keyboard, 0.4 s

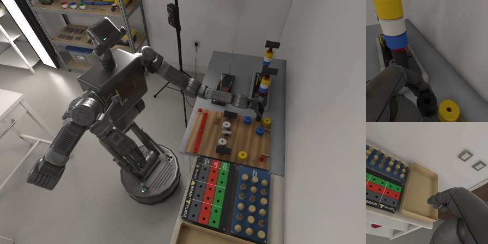R -218 677 380, 0 100 0, 84 0 -54, 96, tips 15 -12 123, 21 106 124, 4 106 125, -13 107 122, -28 104 102. L 422 1019 848, 52 82 -23, -41 0 -91, 23, tips 14 -28 124, 23 -64 125, 5 -68 124, -10 -41 57, -22 -41 51. Base. Camera 1126, -4 79 61, 100 5 0

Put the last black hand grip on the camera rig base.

L> r81 w1 x16 thumb 1 -8 -4 index 0 4 -2 middle 0 4 -2 ring 0 -2 -1 little -1 -2 -2
